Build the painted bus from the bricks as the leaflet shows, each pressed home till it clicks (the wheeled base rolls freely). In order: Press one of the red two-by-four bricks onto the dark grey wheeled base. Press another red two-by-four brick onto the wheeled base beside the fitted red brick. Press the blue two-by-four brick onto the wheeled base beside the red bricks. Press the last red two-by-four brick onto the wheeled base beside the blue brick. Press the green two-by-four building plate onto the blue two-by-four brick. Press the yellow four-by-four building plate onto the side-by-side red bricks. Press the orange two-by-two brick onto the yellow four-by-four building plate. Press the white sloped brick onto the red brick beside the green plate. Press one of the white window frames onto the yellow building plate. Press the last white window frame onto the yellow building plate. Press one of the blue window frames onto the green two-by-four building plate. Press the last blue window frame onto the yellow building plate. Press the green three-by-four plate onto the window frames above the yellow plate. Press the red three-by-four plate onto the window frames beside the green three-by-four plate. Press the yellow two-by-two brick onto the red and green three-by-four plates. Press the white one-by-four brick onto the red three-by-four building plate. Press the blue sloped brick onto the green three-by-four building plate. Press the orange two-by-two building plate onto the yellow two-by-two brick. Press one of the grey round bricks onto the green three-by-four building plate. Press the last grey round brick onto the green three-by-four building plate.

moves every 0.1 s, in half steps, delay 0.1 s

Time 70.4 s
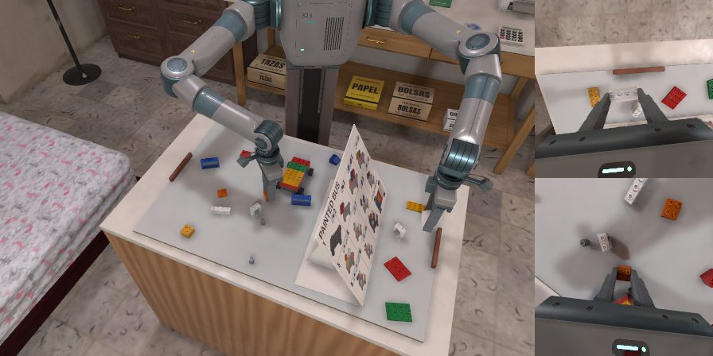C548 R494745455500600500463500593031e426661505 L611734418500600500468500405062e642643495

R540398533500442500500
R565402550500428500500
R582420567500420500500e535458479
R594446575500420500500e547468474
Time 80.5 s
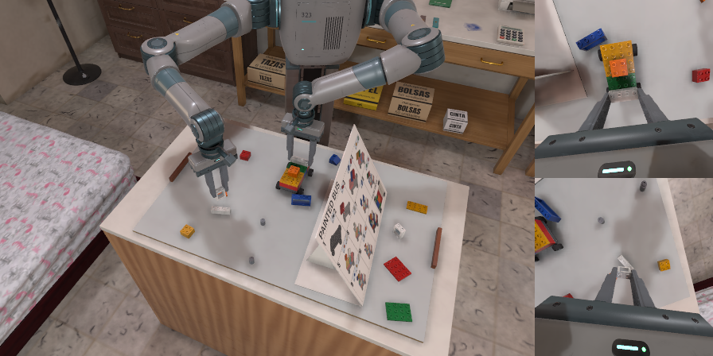C548 R455726441500600500416500445031e413653515 L521736483500600499409500541062e599636489

L503520505
L503506505
L502498504
hold
L502496504500500500511
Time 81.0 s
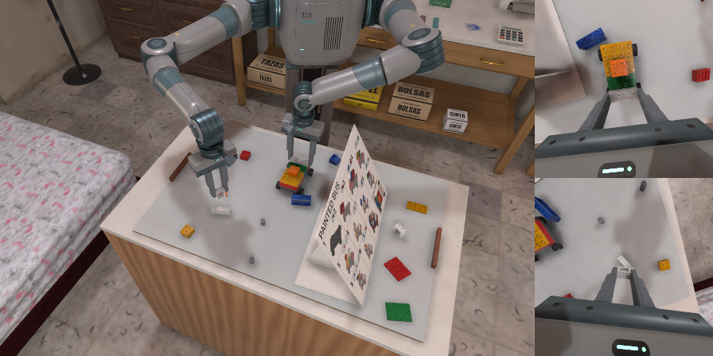C548 R455726441500600500416500445031e413653515 L521736484500600500409500541062e599636489

hold
hold
hold
hold
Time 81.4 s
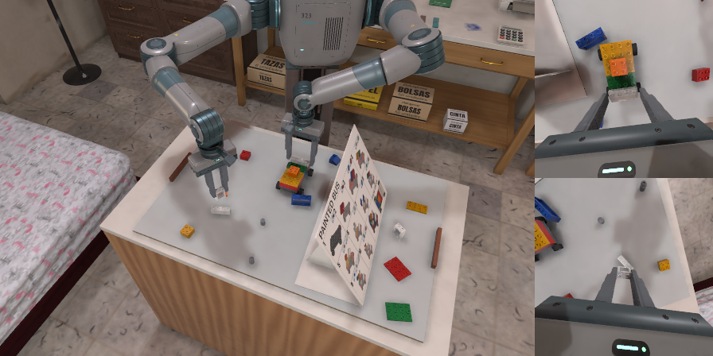C548 R455726441500600500416500445031e413652515 L521736484500600500409500541073e599636489

L502500501
R515496507 L502484501
R537492515500496500500 L504458501500498500500
R567488526500490500500 L520428504500492500500
R593484538500482500500e522492482 L548410508500482500500
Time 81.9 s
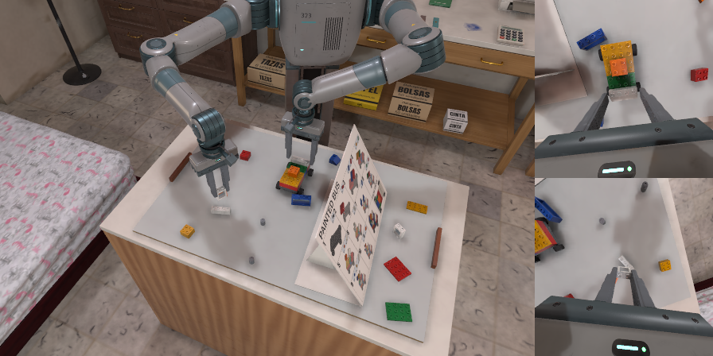C548 R458725442500600500417500444031e414652514 L521733484500600500409500540073e601632490

R611482544500476500500e529490477 L581416512500472500481
R620480549500470500500e536488472 L610438518500464500500
R626480552500466500500e545486467 L630468518502456501500
R626480552500462500500 L640490519502450501500
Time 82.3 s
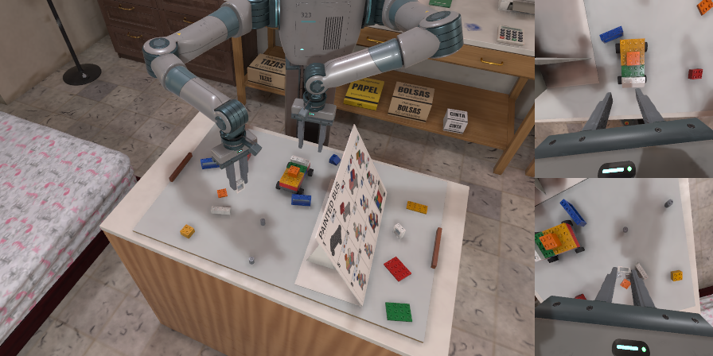C548 R475723449500600500425499434031e418650510 L534721485500600499403500526054e616623493

R626480552501460498500 L643504521502442501500
R624480550501460498500 L646510521501436498500e627490537
R624480550501462498500 L644514523501432498500e624492542
R625484553500464500500 L644514523501428498500
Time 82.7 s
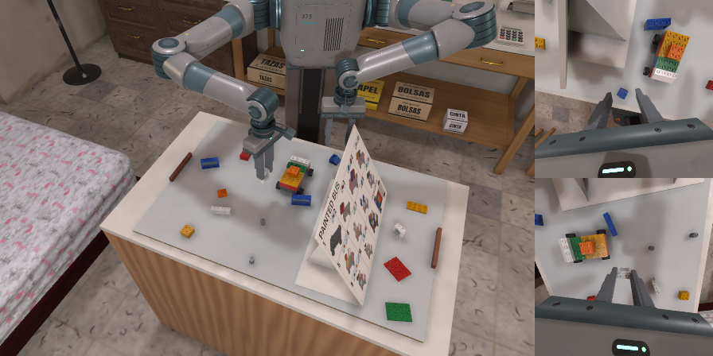C548 R495720456500600500441500419031e427647505 L557721488499600500400499494054e638621499

R622490551500468500500 L644516520501424498500
R616496548500474500500 L644516517501420498500
R595508539501482498500 L644518504500418500500e618514568
R561526527 L639520488500416500500
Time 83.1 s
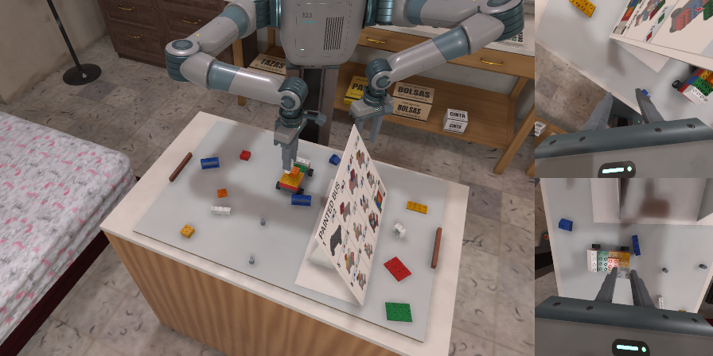C548 R515718464499600500456499410031e439647498 L580724490499600500412499453054e659622509

R531530515501494498500 L624522459501416498500
R512522507 L601524428501416498500
R503510503 L568524398501416498500
R499504502 L536522377500416497500e476520473
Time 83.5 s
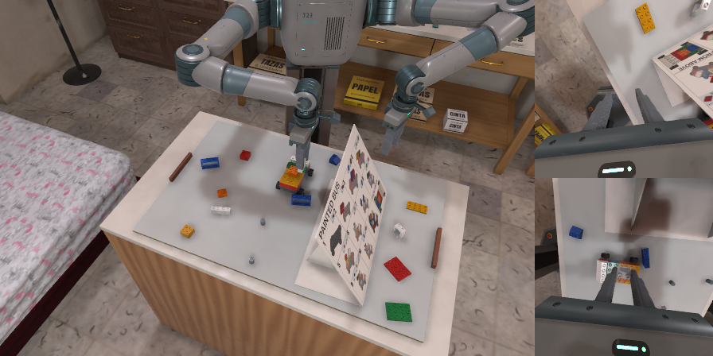C548 R521722466500600500459500409031e442649497 L599727483499600500443500418054e670627516

L509520365500418497500e447520451
L489516359498422499500e427518440
L478516360498424499500e414522435
L470514359497428500500
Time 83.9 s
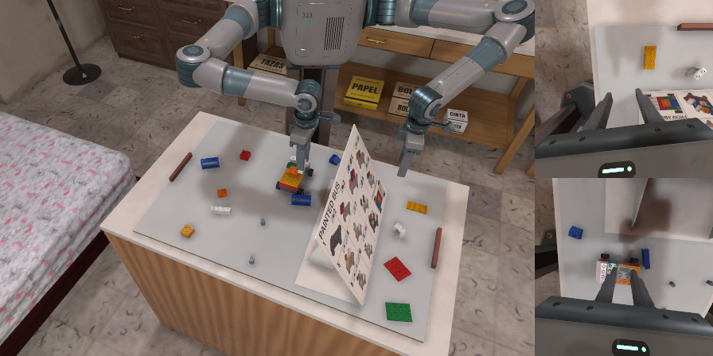C548 R521723466500600500460500409031e442649497 L602731461500600501485501401054e661629508

L468514360497432500500
L468514360497438500500
L469514361497444500500
L470514367498450499500
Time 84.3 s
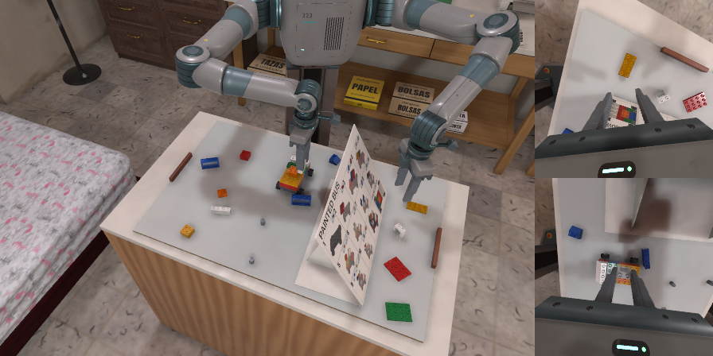C548 R521723466500600500460500409031e442649497 L598734438499600501523501403054e646636498

L471512383497458500500
L475510407497466500500
L482506436496476499500
L488500464
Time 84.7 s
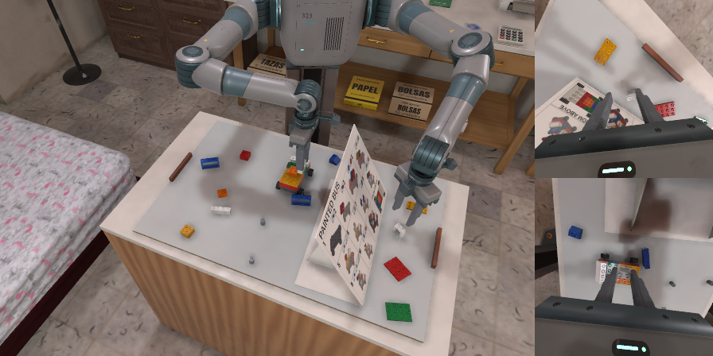C548 R521723466500600500460500409031e442649497 L594736420499600501545501411054e631643492

hold
hold
hold
L499498502500500500500
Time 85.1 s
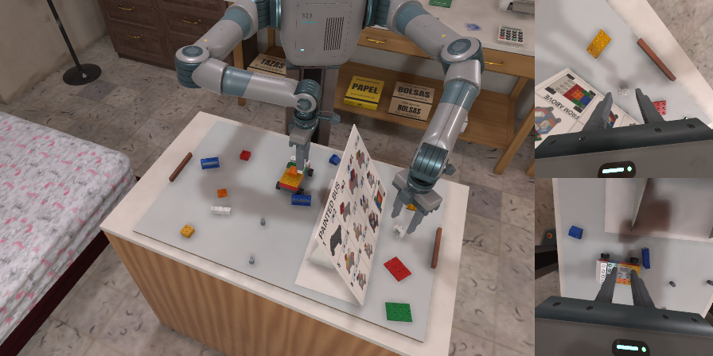C548 R521723466500600500460500409031e442649497 L593736417500600500549500413054e629644491

hold
hold
L499498504
hold
R500500503 L500502503
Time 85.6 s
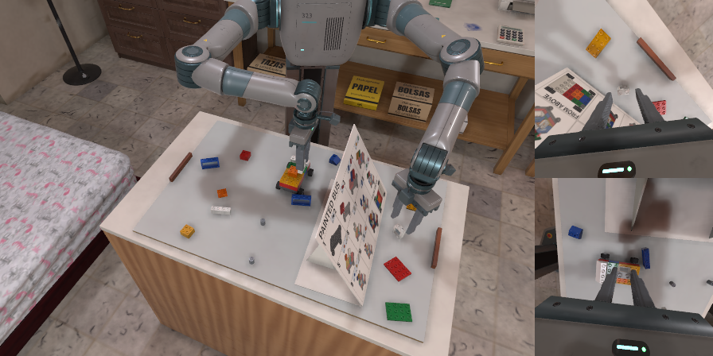C548 R521723466500600500460500409031e442649497 L593736417500600500549500413054e629644491

R500514503 L500522503
R499528502 L500544503500498500500
R497532503 L499546504
R497526503 L499534504
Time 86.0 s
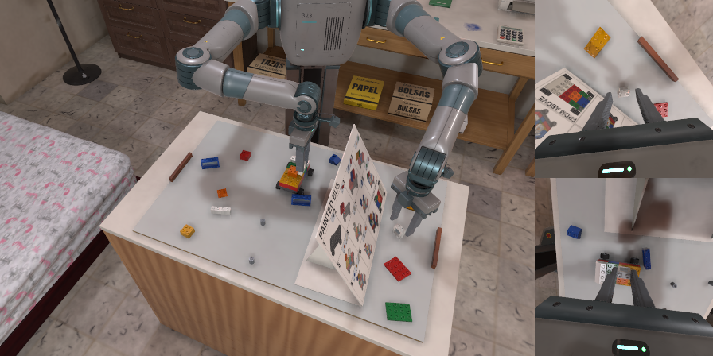C548 R520726466500600500460500409031e442651497 L593742417500600500549500413054e628648490

R497518503 L500518503
R497512503 L500510503
R496508505
L500502503500500500460
